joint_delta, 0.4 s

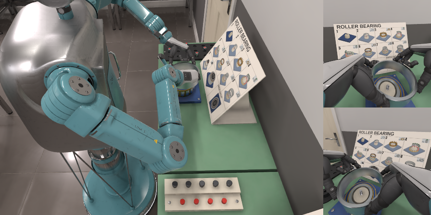R joints 49 19 -73 116 11 -71 103, 422 85 975, 4 63 -78, 100 -7 0, 67, tips 7 -8 123, 11 105 123, 6 44 71. L joints 69 71 -92 124 41 -25 87, 427 170 976, -4 -63 -78, -100 5 1, 68, tips 7 9 122, 10 -104 123, 6 -44 71. Torso joints 364. Base. Camera 209 -642 1637, 9 66 -75, 98 -18 -4

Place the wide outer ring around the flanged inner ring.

R478470484463456522513486t509512503i505485504m500500501 L477504488475497549477485t509489503i505516504m501500500
